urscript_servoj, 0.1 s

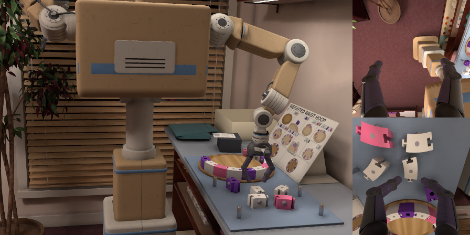R joints -32 78 -83 113 30 -31 -11, -86 -433 844, 0 0 -100, 13 99 0, 42, tips 0 -29 146, 0 29 146. L joints 146 40 -112 121 -84 44 -105, 298 279 1288, 0 0 -100, 0 -100 0, 126, tips 0 75 146, 0 -74 147. Torso joints 664. Base. Camera -1326 162 1390, 95 -21 -23, -21 -98 4
servoj([-0.5664, 1.3579, -1.4483, 1.9798, 0.5317, -0.5389, -0.1901]) # right
rq_move(171) # right
set_thumb([0.000, -0.029, 0.146]) # right
set_index([0.000, 0.029, 0.146]) # right
servoj([2.5555, 0.7003, -1.9615, 2.1063, -1.4588, 0.7673, -1.8407]) # left
rq_move(0) # left
set_thumb([0.000, 0.075, 0.146]) # left
set_index([0.000, -0.074, 0.147]) # left
set_torso([0.664])
set_base([0.000, 0.000, 0.0000])

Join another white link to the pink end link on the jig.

servoj([-0.5646, 1.3606, -1.4471, 1.9791, 0.5270, -0.5368, -0.1868]) # right
rq_move(170) # right
set_thumb([0.000, -0.028, 0.145]) # right
set_base([0.000, 0.000, -0.0001])
